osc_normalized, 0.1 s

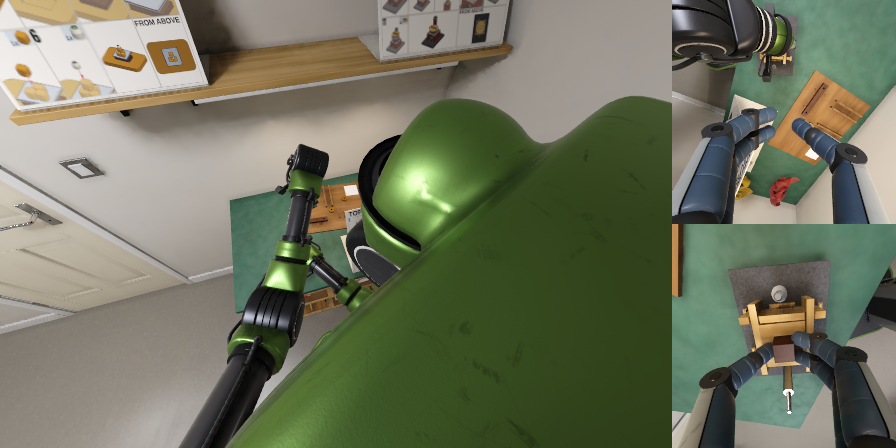R 431 -265 929, 0 1 -100, -95 30 0, 17, tips 0 -17 145, 12 17 146, -12 17 146. L 432 -376 1202, -1 0 -100, 94 -33 -1, 16, tips 0 17 146, 12 -16 146, -12 -16 147. Base. Head -54 57. Camera 74 -59 1801, 32 -43 -84, -81 -59 0

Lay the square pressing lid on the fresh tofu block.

[0.000, 0.000, 0.000, 0.000, 0.000, 0.000, 0.96, 0.000, 0.000, 0.000, 0.000, 0.000, 0.000, 0.000, 0.000, 0.000, 0.000, 0.000, 0.000, 0.000, 0.000, 0.000, 0.73, 0.000, 0.000, 0.000, 0.000, 0.000, 0.000, 0.000, 0.000, 0.000, 0.000, 0.000, 0.000, 0.000, 0.000]
